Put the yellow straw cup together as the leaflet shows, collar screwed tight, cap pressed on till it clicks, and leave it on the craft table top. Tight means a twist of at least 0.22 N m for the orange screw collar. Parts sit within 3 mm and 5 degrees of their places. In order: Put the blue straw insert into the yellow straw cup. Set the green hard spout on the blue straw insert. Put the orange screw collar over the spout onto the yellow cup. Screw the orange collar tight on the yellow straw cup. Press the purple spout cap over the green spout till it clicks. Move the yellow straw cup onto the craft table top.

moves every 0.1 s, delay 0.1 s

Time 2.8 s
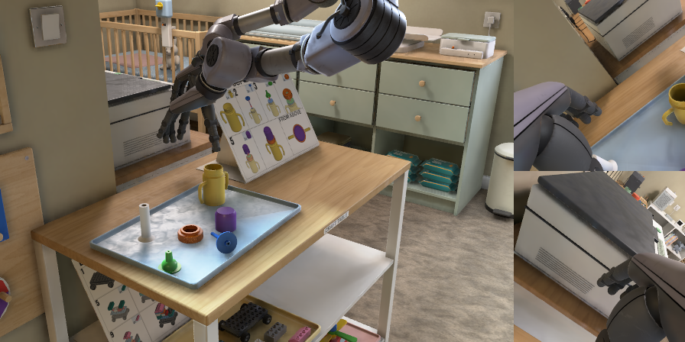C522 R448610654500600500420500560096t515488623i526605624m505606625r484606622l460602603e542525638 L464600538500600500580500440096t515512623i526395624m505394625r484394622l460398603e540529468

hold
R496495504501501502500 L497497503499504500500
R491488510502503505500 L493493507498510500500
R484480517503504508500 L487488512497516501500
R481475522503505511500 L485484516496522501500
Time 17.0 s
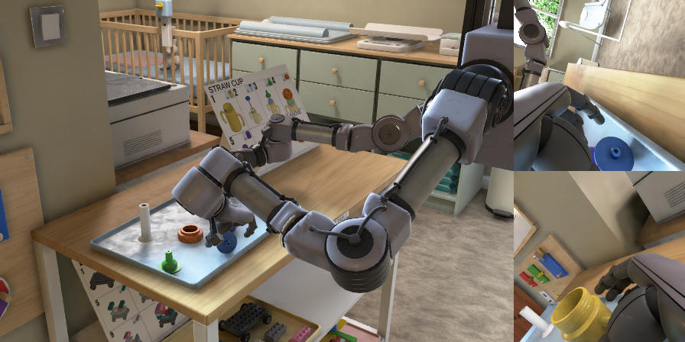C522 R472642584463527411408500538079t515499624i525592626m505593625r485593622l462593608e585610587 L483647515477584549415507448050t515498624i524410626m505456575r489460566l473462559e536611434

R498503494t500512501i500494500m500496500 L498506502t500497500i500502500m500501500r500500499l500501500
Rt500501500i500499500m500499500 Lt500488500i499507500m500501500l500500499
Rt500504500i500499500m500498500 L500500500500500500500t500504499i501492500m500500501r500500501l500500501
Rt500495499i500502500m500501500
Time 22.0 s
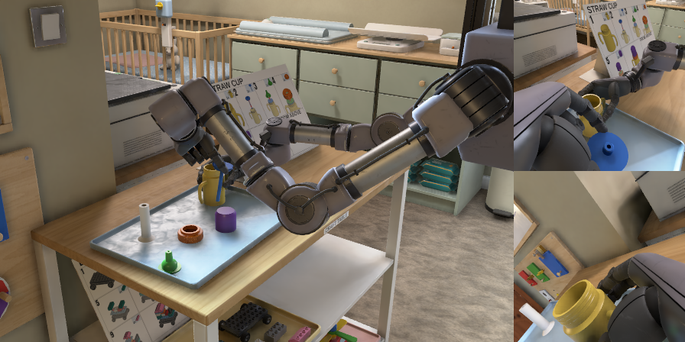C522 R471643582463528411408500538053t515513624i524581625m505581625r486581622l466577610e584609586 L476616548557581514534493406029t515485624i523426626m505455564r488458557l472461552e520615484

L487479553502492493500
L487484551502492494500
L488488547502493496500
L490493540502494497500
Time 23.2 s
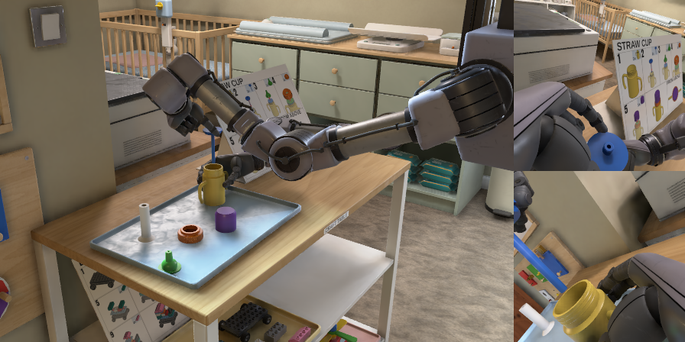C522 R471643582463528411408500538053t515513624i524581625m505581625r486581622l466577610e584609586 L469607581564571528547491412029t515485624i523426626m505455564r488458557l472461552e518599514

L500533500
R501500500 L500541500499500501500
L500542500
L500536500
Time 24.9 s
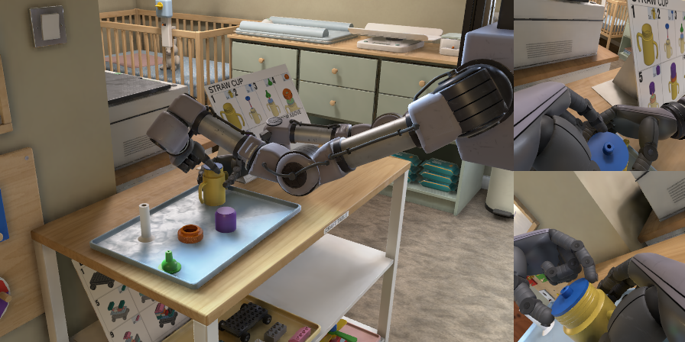C522 R471643582463528411408500538053t515513624i524581625m505581625r486581622l466577610e584609586 L469632581563572527548491413031t515486624i523425626m505455564r488458557l472461552e522607512

Lt500501500i500499500
L499499499t500501500i500499500
L497492494t500505500i500495500m500500501
L493484487500499500500t500506500i501492500m500501505r500501504l500501504
L489481474499496501500t500504500i501493500m500501507r500501505
L487484463499493501500t500501500m500501507r500501506l500501505
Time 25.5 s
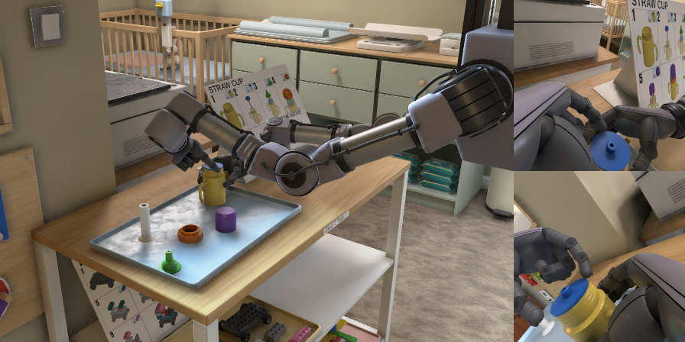C522 R471643582463528411408500538053t515513624i524581625m505581625r486580622l466577610e584609586 L467629578563573527548491413038t515490624i524420626m505456565r488458557l473461553e521606511

L487492453498490501500i500499500m500500505r500501505l500501504
L488497448498488500500m500500503r500501504
L488501446497487500500m500500502
L488503446497488501500l500500501
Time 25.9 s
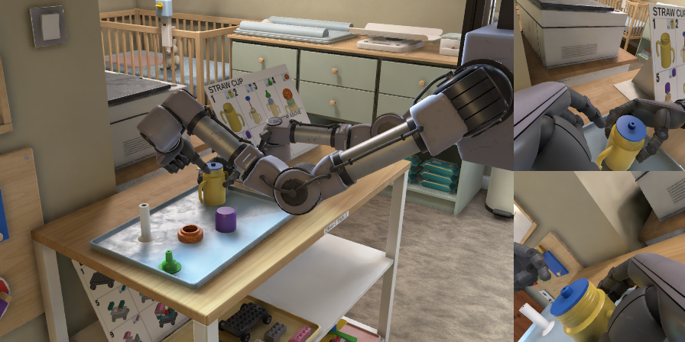C522 R471643582463528411408500538053t516513624i524581625m505581625r486580622l466577610e584609586 L462625561558574534560490420040t515491624i524416626m505457573r489460565l473462559e520612496

L488505445497488501500r500500501
L489506447498488501500
L489508447498488501500
L490509447497488501500
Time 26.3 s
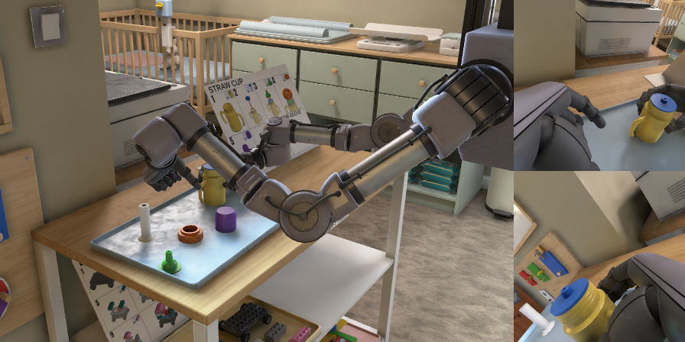C522 R471643582463528411408500538053t516513624i524581625m505581625r486580622l466577610e584609586 L457626541551577539571488431040t515491624i524416626m505457574r489460566l473462559e521615474

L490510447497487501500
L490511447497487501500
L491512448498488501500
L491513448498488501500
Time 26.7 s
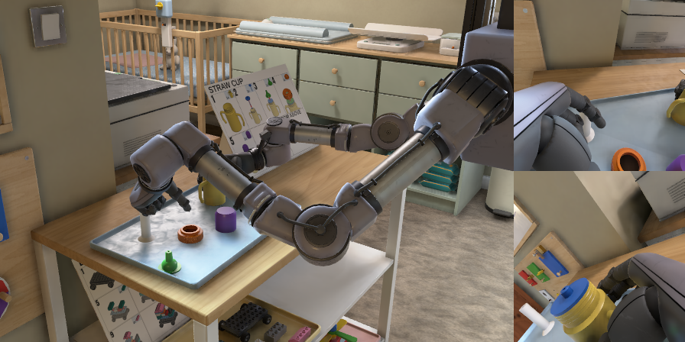C522 R471643582463528411408500538053t516513624i524581625m505581625r486580622l466577610e584609586 L452631517541579545584487447040t515491624i524416626m505457574r489460566l473462560e525612452

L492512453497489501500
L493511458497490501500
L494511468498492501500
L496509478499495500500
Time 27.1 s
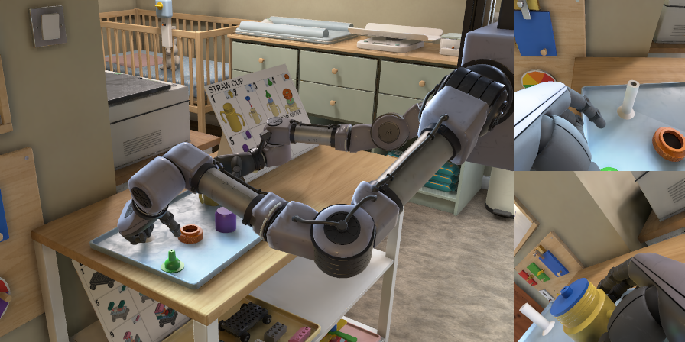C522 R471643582463528411408500538053t516513624i524581625m505581625r486580622l466577610e584609586 L448635499533581548591486460040t515491624i524416626m505457574r489460566l473462560e530604434

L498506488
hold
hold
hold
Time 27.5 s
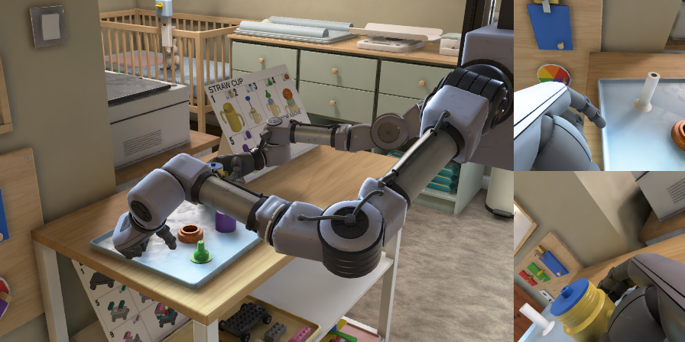C522 R471643582463528411408500538053t516513624i524581625m505581625r486580622l466577610e584609586 L447638491530582549593486466040t515491624i524416626m505457574r489460566l473462560e532601430

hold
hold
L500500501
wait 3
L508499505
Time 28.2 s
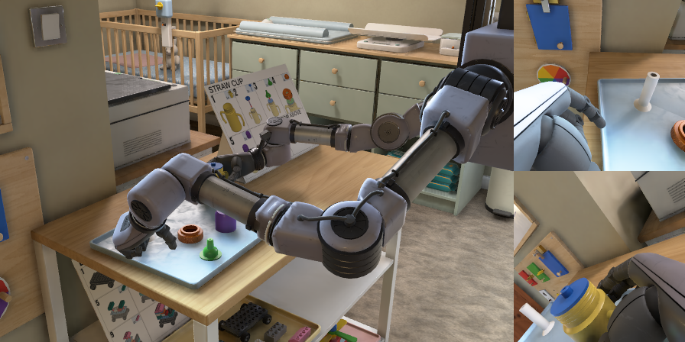C522 R471643582463528411408500538053t516513624i524581625m505581625r486580622l466577610e584609586 L447638492530582549593486466040t515491624i524416626m505457574r489460566l473462560e532601430

L517498511
L527498516
L532498519
L533498520
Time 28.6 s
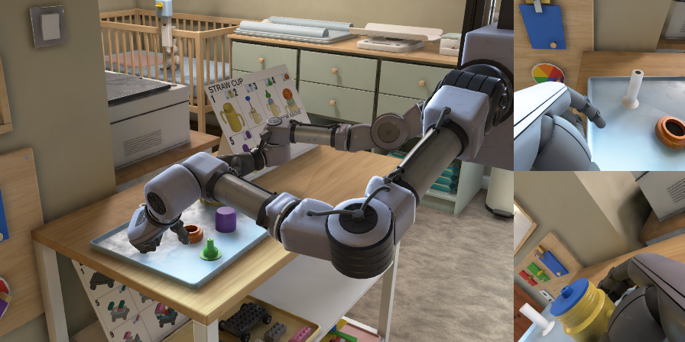C522 R471643582463528411408500538053t516513624i524581625m505581625r486580622l466577610e584609586 L454637496530582549593486466040t515491624i524416626m505457574r489460566l473462560e534598425

L531499520501500500500
L525501517
L518503513
L510502507
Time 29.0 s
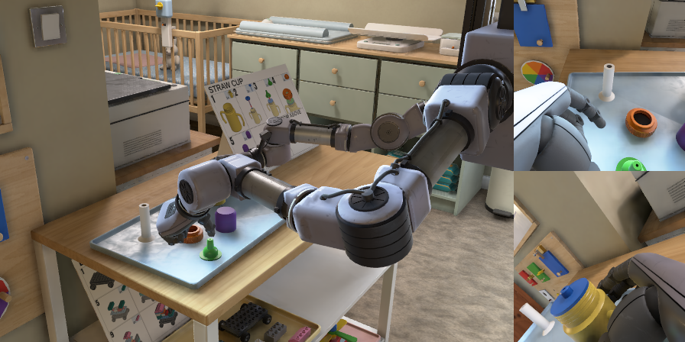C522 R471643582463528411408500538053t516513624i524581625m505581625r486580622l466577610e584609586 L466637504530582549593487466040t515491624i524416626m505457574r489460566l473462560e537589418

hold
Rt499508500
hold
hold
